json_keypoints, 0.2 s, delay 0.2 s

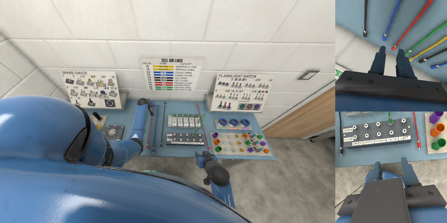R 336 -92 1035, 53 24 -82, 42 -91 0, 45. L 624 383 939, 57 3 -82, -47 83 -30, 26. Base. Head 22 55. Camera 97 27 1733, 53 21 -82, 37 -93 0
{"right": {"points": [272.9, -120.8, 1133.2, 322.6, -62.4, 1035.4, 349.7, -121.4, 1035.4]}, "left": {"points": [555.4, 379.4, 1037.5, 613.2, 402.3, 932.3, 635.1, 363.7, 946.2]}, "base": [0.0, 0.0, 0.000], "head": [0.383, 0.959]}

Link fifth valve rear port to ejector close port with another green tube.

{"right": {"points": [272.9, -121.0, 1133.2, 322.6, -62.5, 1035.4, 349.7, -121.5, 1035.4]}, "left": {"points": [543.1, 406.6, 1032.8, 612.7, 448.3, 941.3, 628.7, 404.8, 945.5]}, "base": [0.0, 0.2, 0.000], "head": [0.382, 0.959]}
